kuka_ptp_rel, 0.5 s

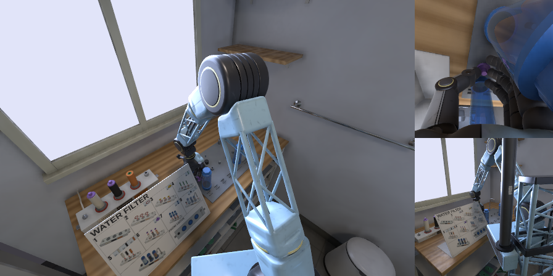R joints -20 33 5 115 -19 38 79, 592 196 869, -1 -17 -98, 78 -62 10, 12, tips 0 -18 176, 30 13 178, 0 17 178, -30 13 178. Torso joints 475. Base. Camera 25 195 1637, 76 -8 -64, -10 -99 0

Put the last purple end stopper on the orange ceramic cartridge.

PTP_REL {A1 0.10, A2 -0.63, A3 0.13, A4 -0.01, A5 0.23, A6 0.60, A7 -0.26}
GRIP(0.0)
SET_thumb({thumb_x 0.0, thumb_y 0.9, thumb_z -1.8})
SET_index({index_x 0.0, index_y -3.3, index_z -1.0})
SET_middle({middle_x 0.0, middle_y -3.5, middle_z -0.8})
SET_ring({ring_x 0.0, ring_y -2.0, ring_z -1.0})
